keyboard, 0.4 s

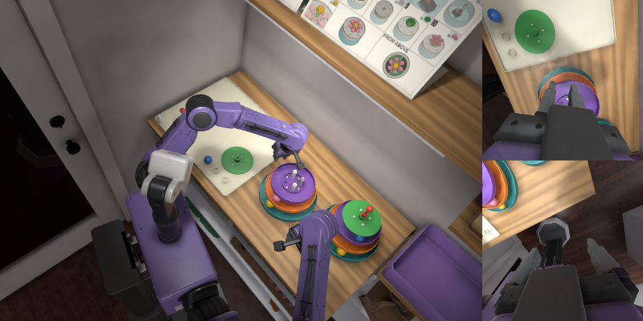R 255 1001 315, 0 100 0, 43 0 -90, 94. L 252 1161 757, -7 97 23, 96 0 28, 28. Base. Camera 1367, 7 84 53, 100 -8 0

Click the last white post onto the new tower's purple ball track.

L> a40 r1 w22 q1 z3
